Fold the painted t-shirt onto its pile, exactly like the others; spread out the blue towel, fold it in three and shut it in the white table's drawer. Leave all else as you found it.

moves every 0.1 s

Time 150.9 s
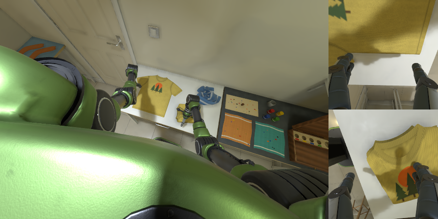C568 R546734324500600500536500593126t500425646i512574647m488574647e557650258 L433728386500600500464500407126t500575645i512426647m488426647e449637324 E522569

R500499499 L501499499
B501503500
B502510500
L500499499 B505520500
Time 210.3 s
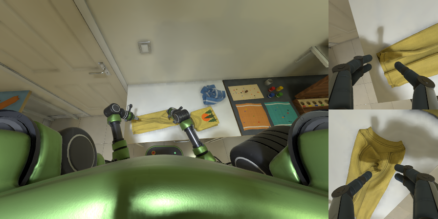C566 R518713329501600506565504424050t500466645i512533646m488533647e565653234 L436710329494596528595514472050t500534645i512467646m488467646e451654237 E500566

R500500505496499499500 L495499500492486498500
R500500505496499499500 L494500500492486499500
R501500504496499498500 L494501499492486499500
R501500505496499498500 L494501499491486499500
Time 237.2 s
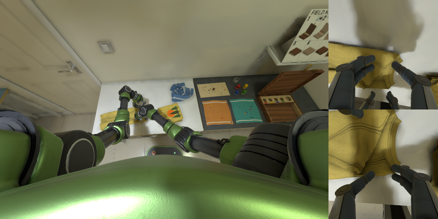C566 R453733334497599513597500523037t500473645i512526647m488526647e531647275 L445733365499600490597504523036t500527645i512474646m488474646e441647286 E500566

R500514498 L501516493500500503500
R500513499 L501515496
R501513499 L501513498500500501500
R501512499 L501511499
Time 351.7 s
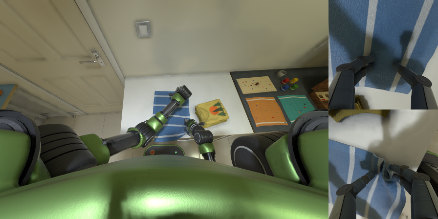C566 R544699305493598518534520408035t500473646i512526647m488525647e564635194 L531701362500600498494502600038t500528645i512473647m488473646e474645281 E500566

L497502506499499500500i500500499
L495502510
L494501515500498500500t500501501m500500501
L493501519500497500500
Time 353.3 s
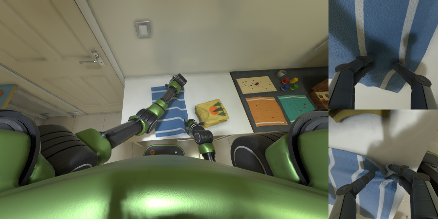C566 R544699306493598519534520408034t500473646i512526647m488523647e564635194 L523701384501600497483503599038t500526645i512472647m488471647e478636297 E500566

Rm500515503 Li500503499
Lt500506501i500503499m500504499
L498501502i500503499
Rm500517503 Lt500507501
Rm500518502 Lm500504499
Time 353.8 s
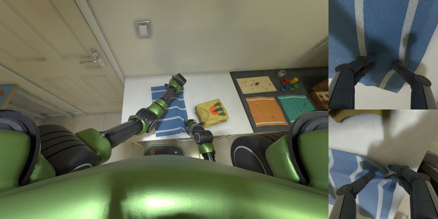C566 R544699306493598519534520408034t500473646i512526647m488523647e564635194 L523701385501600497483503598037t500527645i512473646m488472646e478636298 E500566

Li500502500
R500504497499499500500m500518502 Lt500507502m500504500
R500502497498499501500m500518502 L499499501
R500501497496499502500 L499497501
R501498497494500504500 L499493500
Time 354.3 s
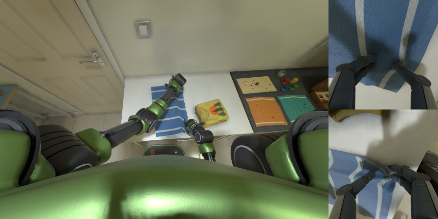C566 R544699305492598518534519408035t500473646i512526647m488526646e562636194 L523701385501600497483503598036t500528646i512474646m488475646e478636298 E500566

R501495498492499506500i500499500m500517502 L500489499t500507501i500500501
R501492498491499507500m500514502 L502487495i500499501m500499500
R501491499492499508500m500508501 L505487490t500498499i500498500m500497500
R500491498493499507500m500502501 L511490482500501500500t500495499
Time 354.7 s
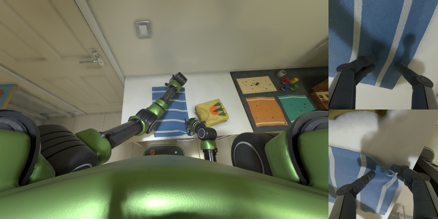C566 R544698304485599509533513407042t500473646i512526647m488540649e555638197 L523698384501600498483503598042t500534647i512474647m488475646e478636296 E500566

R500492499495499506500m500492500 L518493475500502500500
Rm500487499 L524496469500503500500
Rm500487498 L528497466
L527499467500502500500
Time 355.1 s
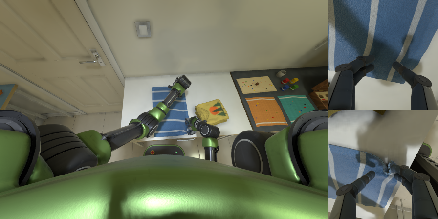C566 R544696304480598504533511406037t500473646i512525647m488530648e551639200 L530696375501600498485503599039t500529646i512473646m488473646e479638291 E500566

L523499471500502500500
L518502477
L514505482
L510507486
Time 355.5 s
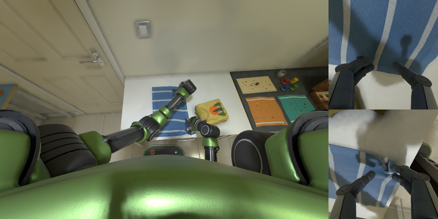C566 R544696304480598504534511406035t500473646i512525647m488526647e550640200 L537696368501600498487502599039t500529646i512473646m488473646e480640288 E500566

L507507490
L504505493
L502503496
L501502497
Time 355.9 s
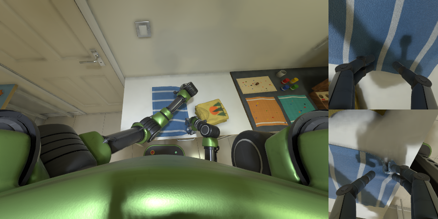C566 R544696304480598504534511406035t500473646i512525647m488526647e550640200 L539698365501600498487503599039t500529646i512473646m488473646e481640287 E500566

hold
hold
L499499499
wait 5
R499500498
hold
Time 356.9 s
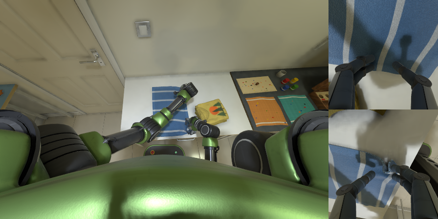C566 R544696304480598504534511406035t500473646i512525647m488526647e550640200 L539699365501600497487503599039t500529646i512473646m488473646e481640286 E500566

hold
R499499499
hold
hold
R497501501 L500502499
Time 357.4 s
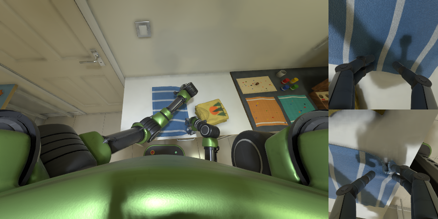C566 R544696304480598504534511406035t500473646i512525647m488526647e550639200 L539699365501600497487503599039t500529646i512473646m488473646e481640286 E500566

R495503502 L501505499
R494505502 L501506499
R495506501 L501506499
R496507501 L501504499
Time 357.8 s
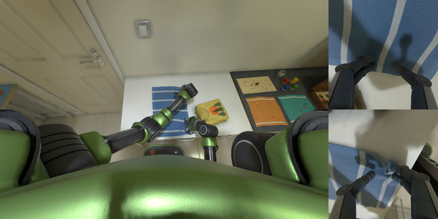C566 R543697305480598504534511406035t500473646i512525647m488526647e553640200 L539701365501600497487503599039t500529646i512473646m488473646e482640287 E500566

R498509500 L500503499t500499500
R499509499
R499508499
R499505499
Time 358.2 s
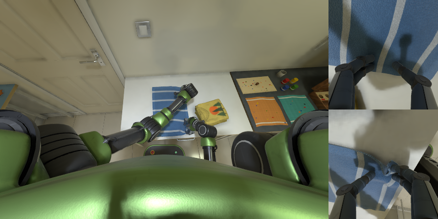C566 R542700305480598504534511406035t500473646i512525647m488526647e553640201 L540701365501600498487502599038t500528646i512473646m488473646e482640287 E500566

R500504498499500499500i500501500 L500502499
R500503497m500499500 Li500500501
R500503495 L499502500
R501502493 L499502501m500500501
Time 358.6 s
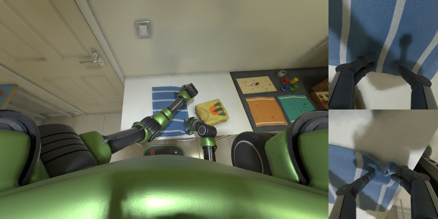C566 R543700305481598503534509406033t500473646i512523646m488524646e554640201 L540701366501600498487502599038t500528646i512472647m488473646e482639287 E500566

R501502491i500503501 L499502502
R501502489500500499500m500503501 L499502502i500501500
R501502488i500504502 L499502503t500501500
R501502486i500505502m500505502 L499502503m500501500
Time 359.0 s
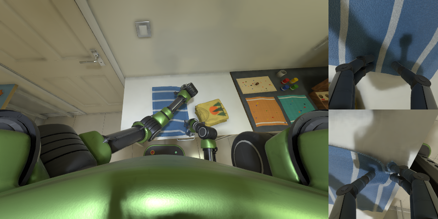C566 R543700302482598503534509406032t500473646i512523646m488521646e553639199 L540701366501600498487503599038t500527645i512472647m488472647e482639288 E500566

R502502484m500506502 L499502504i500502499
R502502482i500506502m500508502 L498502505t500502500
R502502482499500499500m500509502 L498502505t500503500i500503499m500502499
R501502486i500507502 Lm500503499
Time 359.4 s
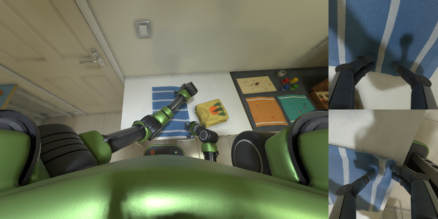C566 R544700297482598503534509406035t500473646i512523646m488527647e551636195 L540701368501600497487503599037t500527645i512473646m488472647e483638289 E500566

Rm500501500 Lt500503501
R500501496500500500500i500508502m500498500 L499501501t500503501
Rm500498499
Ri500509502 Lt500503501
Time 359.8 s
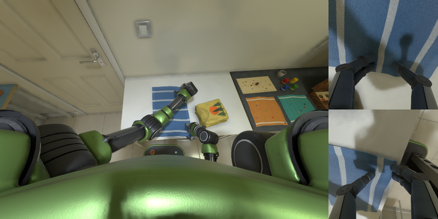C566 R544700296483598503534509406035t500473646i512524646m488526647e551635193 L540701368501600498487502599037t500528645i512473646m488473646e483638289 E500566

hold
Rt500501500i500504501 Lt500498501i500504500m500504500
Rt500505499i500498500m500497500 Lt500492498i500507499m500507499
R499500498t500502500i500499500m500498500 L498499500t500481494i500514496m500514496
R499497499t500504499i500498500m500497500 L498496499t500476490i500519494m500519494
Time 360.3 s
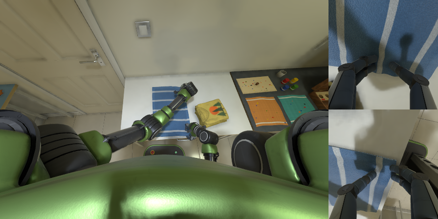C566 R544700296483598503534508406030t500476645i512522646m488524646e550635193 L540701368501600498487503599018t500517642i512482645m488480645e483638289 E500566

R499494499t500499500i500501501m500499500 L498492499t500484494i500513496m500515496
R499490500i500502501 L499487499t500512505i500491503m500493503
R500487500 L498484498
R500484501500500499500 L497481498m500487504
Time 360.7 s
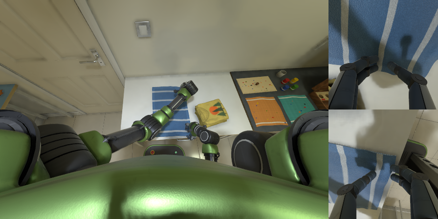C566 R544697296483598503534508406031t500476645i512523647m488523646e550634193 L539697368501600498487503599023t500520644i512480646m488480646e482638289 E500566

R500487501 L497485499t500507502
hold
hold
hold
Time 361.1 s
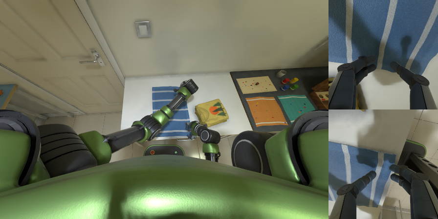C566 R544695296483599503534508406031t500475645i512524647m488523646e551634193 L539695368501600497487503599030t500524645i512477646m488477647e482639288 E500566

R500497501 L496497500
R500494503500500499500 L492494500
R501488508500500498500 L484489501
R501483513500500497500 L476483502501499500500
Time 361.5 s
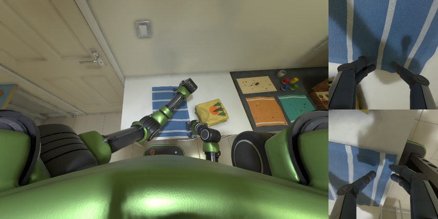C566 R545693298484599503534508406031t500475645i512524647m488523646e551635194 L536693368501600498487503599030t500524645i512476646m488477647e481639288 E500566

R503477521499500495500 L467478503
R503473527499501494500 L459473504
R504471533499501493500 L453472505501499500500
R504471537499501493500 L450472505
